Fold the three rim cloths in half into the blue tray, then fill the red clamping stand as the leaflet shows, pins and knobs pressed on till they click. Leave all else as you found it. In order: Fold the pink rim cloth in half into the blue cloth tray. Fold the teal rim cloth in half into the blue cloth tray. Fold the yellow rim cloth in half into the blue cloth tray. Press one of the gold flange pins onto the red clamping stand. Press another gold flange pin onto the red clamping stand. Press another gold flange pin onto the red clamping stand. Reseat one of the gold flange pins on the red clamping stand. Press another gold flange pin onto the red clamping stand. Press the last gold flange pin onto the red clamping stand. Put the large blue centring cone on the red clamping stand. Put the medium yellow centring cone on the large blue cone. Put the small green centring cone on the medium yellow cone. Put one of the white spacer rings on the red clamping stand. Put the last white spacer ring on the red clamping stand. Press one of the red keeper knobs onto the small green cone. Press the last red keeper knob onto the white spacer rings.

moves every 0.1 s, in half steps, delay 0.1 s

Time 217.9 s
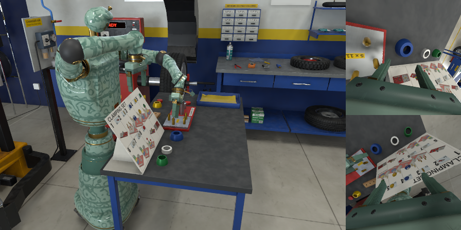C525 R457595544500600500451500413095e405542493 L503652581488587453481451415067e484587672

hold
L499498502500500500500
hold
L500500500499498502503
L500500496500490506500
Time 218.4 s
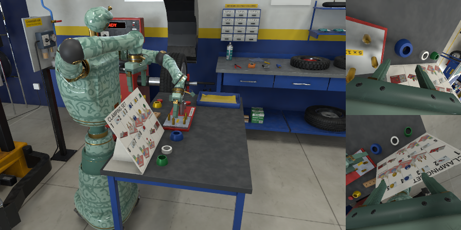C525 R457595544500600500451500413095e405542493 L503652580488587452486451414067e484587672

L499502491502480512503
L500502489503474514500
L500500489502472516504
L502500490499470517500
L502500490500472515503
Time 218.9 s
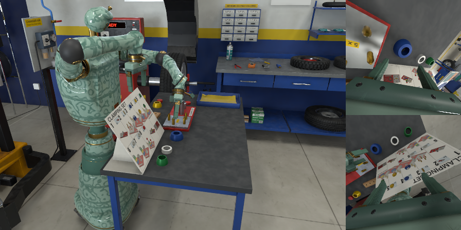C525 R456595544500600500451500413095e405542493 L503653578487586451509451413077e484587670

L502502490502472516500
L500502489502472516500
L499502491502472516500
L499502491502474516504
L499504491501474518500e499492491
